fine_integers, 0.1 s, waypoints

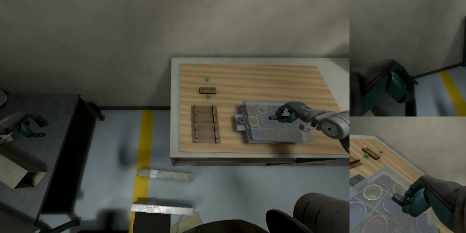R 283 -572 127, 2 -2 -100, 94 -34 2, 11, tips 15 33 124, 23 59 125, 6 59 125, -10 43 56. L 546 420 200, 0 0 -100, -100 1 0, 27, tips 15 -26 124, 23 -68 125, 6 -68 125, -10 -40 66. Base. Camera 216 -20 697, 38 -14 -91, -34 -94 0
28262,-57225,12650,25488,17961,108,1068,1502,3307,12411,2306,5884,12541,577,5865,12539,-982,4284,5586,54624,42009,20024,22115,-22295,-28,2723,1467,-2565,12422,2340,-6769,12500,622,-6808,12511,-1015,-4014,6587,0,0,0

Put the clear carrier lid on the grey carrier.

28320,-57196,11942,25539,17932,93,0,1727,5424,11639,2139,4805,12150,593,4922,12055,-979,4246,5620,54664,41939,20078,22114,-22294,-22,2746,1477,-2542,12425,2339,-6775,12498,620,-6815,12508,-1017,-4013,6596,14,29,3
